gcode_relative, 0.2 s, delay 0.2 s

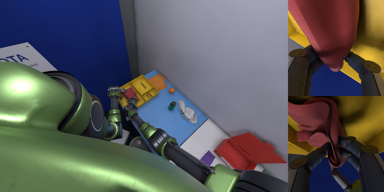R 445 344 67, 41 55 -73, -88 43 -17, 3, tips 0 -13 147, 12 6 147, -12 7 148. L 503 462 62, 68 -8 -73, -57 57 -59, 4, tips 0 10 146, 12 -12 147, -12 -10 148. Base. Camera 93 31 933, 45 20 -87, 42 -91 0

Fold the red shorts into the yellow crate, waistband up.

T1 G91 G1 X0.4 Y-0.1 Z-0.2 A0.0 B0.0 C0.0 S43.8
T1 M100 (thumb) 0.0 -4.9 0.1
T1 M100 (index) 0.0 6.8 -0.1
T1 M100 (middle) 0.0 6.5 -0.1
T2 G91 G1 X0.0 Y0.0 Z0.0 A0.0 B0.0 C0.0 S42.7
T2 M100 (thumb) 0.0 3.8 -0.2
T2 M100 (index) 0.0 -2.4 -0.1
T2 M100 (middle) 0.0 -3.1 -0.1
